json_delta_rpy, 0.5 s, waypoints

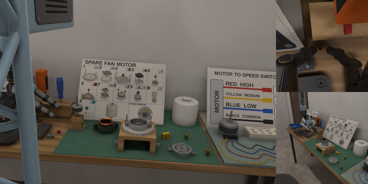R 684 273 825, 39 -6 -92, -8 -100 4, 21, tips 0 -24 175, 30 123 158, 0 20 177, -30 125 157. Base. Camera -286 -278 1285, 95 6 -32, 9 -99 6

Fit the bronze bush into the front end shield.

{"arm": {"position": {"x": 2.0, "y": 3.2, "z": -21.9}, "rotation": {"roll": -1.2, "pitch": 0.8, "yaw": -3.4}, "grip": 0.16, "thumb": {"thumb_x": 0.0, "thumb_y": -1.5, "thumb_z": 0.6}, "index": {"index_x": 0.0, "index_y": 1.9, "index_z": -1.5}, "middle": {"middle_x": 0.0, "middle_y": 2.7, "middle_z": 0.8}, "ring": {"ring_x": 0.0, "ring_y": 0.0, "ring_z": 0.6}}}
